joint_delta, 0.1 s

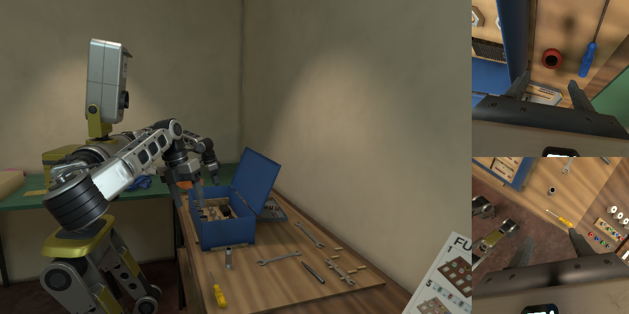R joints 99 65 -71 129 -84 102 4, 364 -240 254, 26 0 -97, 83 -50 23, 70. L joints 117 72 -124 115 -99 71 -124, 432 350 115, 25 6 -97, -24 97 0, 74. Torso joints 398. Base. Camera 445 -959 549, 6 97 -22, 100 -6 2

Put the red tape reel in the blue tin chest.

R503499502497504503499500 L452492493491465456515499 T497 B500500500
